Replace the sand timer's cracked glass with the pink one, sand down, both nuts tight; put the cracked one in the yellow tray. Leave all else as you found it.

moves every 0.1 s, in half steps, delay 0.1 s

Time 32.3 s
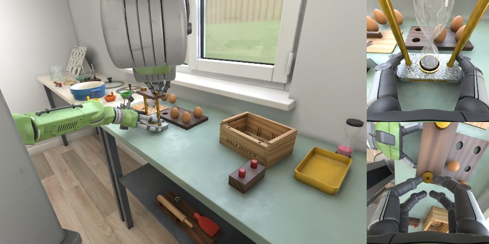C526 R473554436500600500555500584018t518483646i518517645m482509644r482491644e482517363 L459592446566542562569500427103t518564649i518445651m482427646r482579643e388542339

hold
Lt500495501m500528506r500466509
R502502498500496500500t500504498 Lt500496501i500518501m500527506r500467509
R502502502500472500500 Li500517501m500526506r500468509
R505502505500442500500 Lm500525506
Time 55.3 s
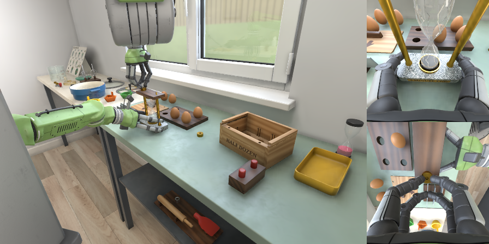C526 R449554458500600500440500420009t519487644i518512645m482505643r482495643e469498384 L458592446566542563569500428102t518563649i518445651m482428646r482579643e388543339

R498504476500384500500
R502504477500386500500e505488483 Le503502504
R504502477498386500500
R509502480498386500500
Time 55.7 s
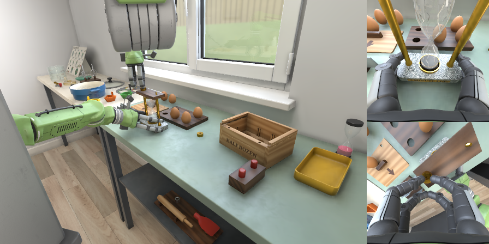C526 R449554455501600501518501402009t519487644i518512645m482505643r482495643e470496380 L458592446566542563569500428102t518563649i518445651m482428646r482579643e387543339

R513504481498386500500t500523487i500465477m500470479r500530479e510502486
R516504485498386500500t500520489i500469481m500474483r500526483e510506488
R518502487498386500500t499518491i500472484m500477486r500523486e509508492 Li500516501
R519502491498386500500t499516492i500474485m500479487r500521487
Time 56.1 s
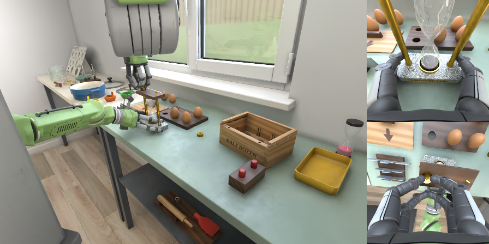C526 R451554452500600501585500447009t519488644i518512645m482505643r482495643e471496377 L458592446566542563569500428102t518563649i518445651m482428646r482579643e387543339

R519502495498386500500t499515493i500475487m500480489r500520489e508502499
R518502499498386500500t500514494i500477488m500481490r500519490 Le503496504
R517502503500390500500t500513494m500482490r500518490e507498507
R515504503500404500500i500478489r500517490e505502507
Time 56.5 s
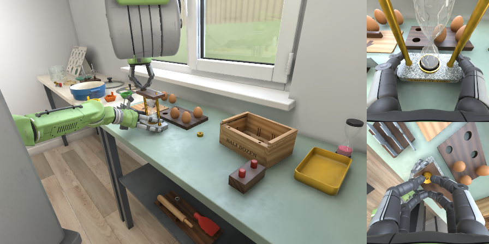C526 R454554452500600500597500526009t519487644i518512645m482505643r482495643e473495376 L458592446566542563569500428102t518563649i518445651m482428646r482579643e387543339

R511502502500426498500t499512495i500479490m500483491r500516491e503502508
R506502501498458498500t499506497i500486493m500491495r500509495e501496506
Rt499496501i500500499m500507501r500493501 Lr500466509
R501502496500496500500t500489502i500511501m500518503r500482503
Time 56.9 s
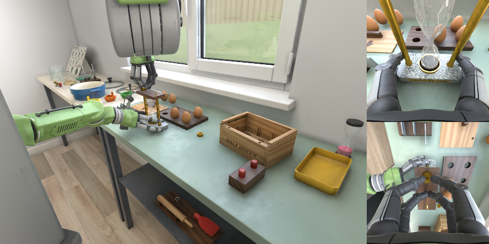C526 R457554453500600500570500572009t519488644i518513645m482505643r482494643e474495377 L458592446566542563569500428102t518563649i518445651m482428646r482580643e387543339

Rt500487503i500513502m500518503r500482503 Lm500524505
Rt500486503
Rt500494501i500505501
Rt500499500i500501500
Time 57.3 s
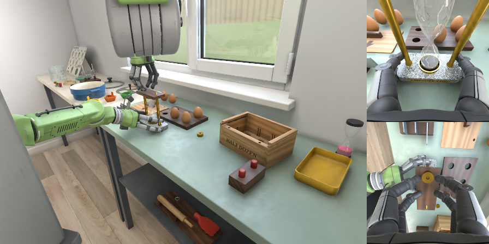C526 R457555453500600500568500573032t519475647i518523646m482522646r482478646e474495377 L458592446566542562569500427102t518563649i518445651m482428646r482579643e388543339

Rt500502500 Lr500467509
Lt500496501
R502496498
R502492498 Li500515501m500523506
R499488496500506500500
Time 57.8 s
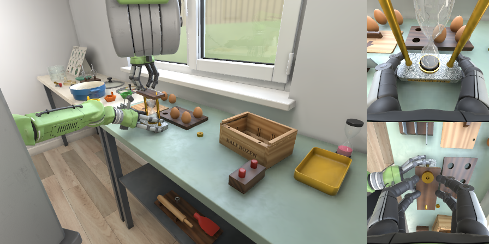C526 R457555453500600500569500573033t519475647i518524646m482524646r482476646e474495377 L458592446566542562569500427102t518563649i518445651m482428646r482579643e388543339

R497486494500528500500
R492488491500554500500 Li500516501
R490492490500582500500 Li500517501m500525506r500466509
R486496490500602500500 Lt500495501
